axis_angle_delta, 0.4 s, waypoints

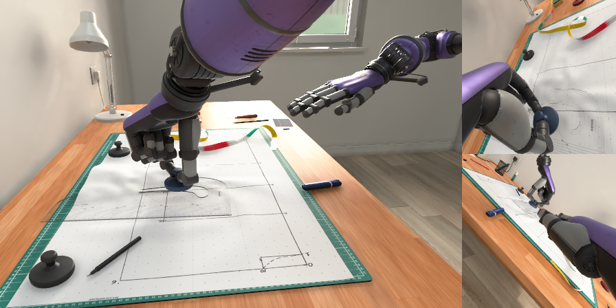R 617 89 818, 18 28 -94, 42 85 33, 52, tips 97 182 130, 47 251 169, 8 268 179, -31 254 170, -69 211 154. L 784 657 821, 2 -2 -100, -98 18 -2, 8, tips 30 -55 196, 31 -100 198, 12 -79 110, -18 -75 98, -38 -74 89. Camera 234 1141 1160, 58 -73 -36, -79 -62 -1

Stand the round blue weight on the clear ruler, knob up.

right position: 0.0 -0.1 0.0; rotation: -0.56 0.77 0.33 0.1; thumb: 0.0 0.0 0.0; index: 0.0 0.1 0.0; middle: 0.0 0.0 0.0; ring: 0.1 0.0 0.0; little: -0.1 0.4 -0.6
left position: 1.4 5.0 -1.1; rotation: 0.65 -0.59 0.48 1.1; gripper: 0.0; thumb: 0.2 -1.7 -0.6; index: 0.3 1.6 -0.8; middle: 0.0 0.0 0.0; ring: 0.0 -0.1 0.0; little: 0.1 0.1 0.0
